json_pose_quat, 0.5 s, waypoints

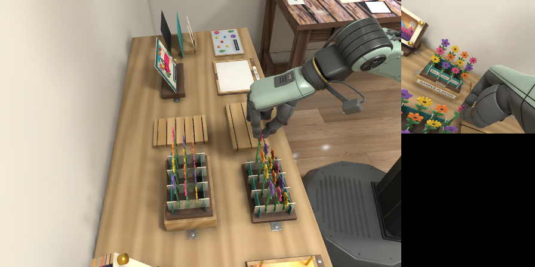R 512 262 168, 12 2 -99, 99 7 12, 0, tips 19 47 149, 23 62 150, 8 54 76, -14 51 67. Base. Camera 532 702 658, 18 -63 -75, -98 -21 -6
{"arm": {"position": [0.512, 0.262, 0.168], "rotation": [0.036, 0.679, 0.731, 0.049], "gripper": 0.000, "thumb": [0.019, 0.047, 0.149], "index": [0.023, 0.062, 0.150], "middle": [0.008, 0.054, 0.076], "ring": [-0.014, 0.051, 0.067]}, "base": [0.000, 0.000, 0.000]}

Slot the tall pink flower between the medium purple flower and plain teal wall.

{"arm": {"position": [0.513, 0.261, 0.161], "rotation": [0.041, 0.691, 0.719, 0.053], "thumb": [0.022, 0.064, 0.143], "index": [0.025, 0.046, 0.144]}}
